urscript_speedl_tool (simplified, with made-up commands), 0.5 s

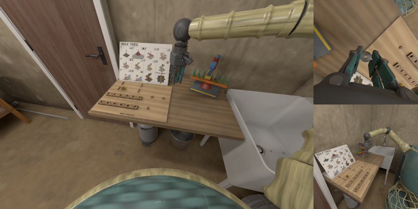R 112 311 543, -1 100 0, -96 -1 -27, 27. Base. Camera 477, 0 69 72, 100 0 0

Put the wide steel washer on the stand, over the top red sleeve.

speedl(in_tool([-0.044, -0.205, -0.099, 0.00, 0.01, -0.16]), a=5)
rq_move(255)
set_base([0.000, 0.000, 0.000])
